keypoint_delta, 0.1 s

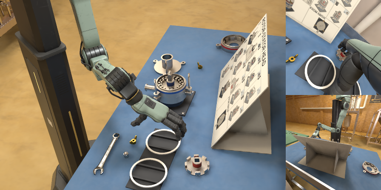R -38 1024 1082, 1 100 0, 94 -1 -33, 115, tips 19 -40 131, 27 153 128, 6 150 132, -18 142 130. Base. Camera 1110, -6 62 78, 100 9 0

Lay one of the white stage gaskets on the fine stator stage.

R500500500t501498496i500502498m500506495r502514492 B500500500
